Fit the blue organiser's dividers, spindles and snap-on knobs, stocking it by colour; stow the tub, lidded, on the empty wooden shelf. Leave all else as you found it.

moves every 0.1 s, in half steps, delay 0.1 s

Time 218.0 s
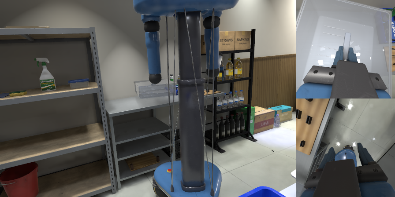C513 R663570678509598516588500453069e623541603 L505560699488576564599501517018e507542586

B489511489
B479520481
B472527475
B468531471
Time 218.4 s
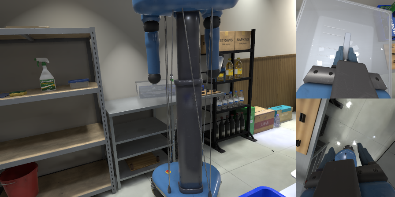C513 R664572669509599515586500449069e620541597 L507561697490576564599502513018e504542584

B467533469
B468532469
B471529471
B477523476
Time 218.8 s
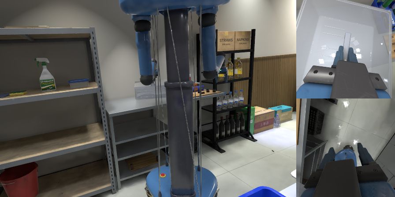C513 R657570643511598515581500441069e608541576 L503560685497576565600501504018e491542574

B484517483
B491509491
B496503497
B495502498
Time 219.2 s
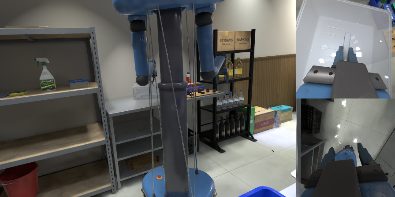C513 R653570632512598514578500438069e600541566 L502560681500576565600501499018e484542570

B489506495
B482511491
B476515488
B470518486
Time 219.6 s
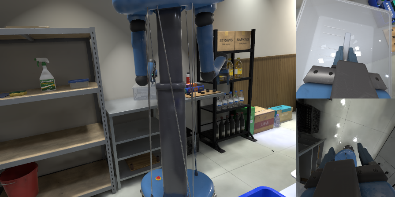C513 R653572626511598513577500436069e598541561 L502561679500576565600502497018e482542567

B466521484
B462523482
B458526479
B455528478
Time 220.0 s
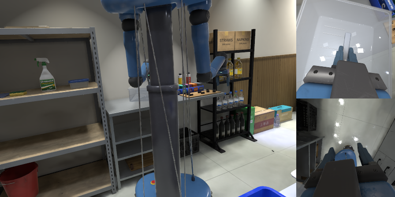C513 R644571605512598513574500432069e587541545 L496560665504576565600501492018e472542557

B453529477
B451530476
B449532475
B448532475
